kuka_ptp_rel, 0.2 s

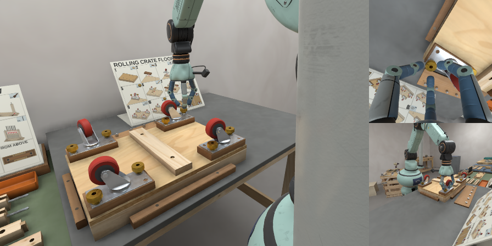R joints 15 37 85 3 50 -107, 537 -144 120, 0 0 -100, -2 100 0, 32, tips 0 -24 146, 21 12 147, -21 12 146. Torso joints 277. Base. Camera -81 286 352, 76 -53 -39, -59 -81 -5

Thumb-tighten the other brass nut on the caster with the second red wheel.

GRIP(26.1)
SET_thumb({thumb_x 0.0, thumb_y 4.6, thumb_z 0.0})
SET_index({index_x -6.1, index_y -3.2, index_z 0.0})
SET_middle({middle_x 5.8, middle_y -3.0, middle_z 0.0})
